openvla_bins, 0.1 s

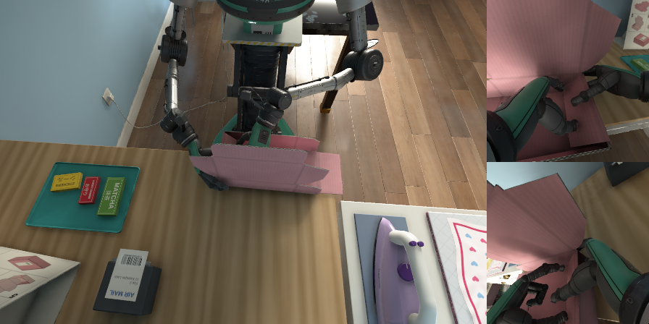R -46 20 767, 94 24 25, -20 97 -17, 96, tips 17 -12 123, 23 106 124, 6 107 125, -10 40 66, -21 39 59. L -21 -18 799, -60 40 70, -5 -89 46, 80, tips 12 -11 123, 17 -105 123, 4 -106 125, -10 -38 59, -21 -38 54. Base. Camera 1551, -2 -47 -88

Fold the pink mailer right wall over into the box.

128 128 128 128 128 128 255 128 128 128 128 128 128 128 128 128 128 128 128 128 128 128 124 130 132 128 128 128 214 129 128 128 128 128 128 128 128 128 128 128 128 128 128 128 128 128 128
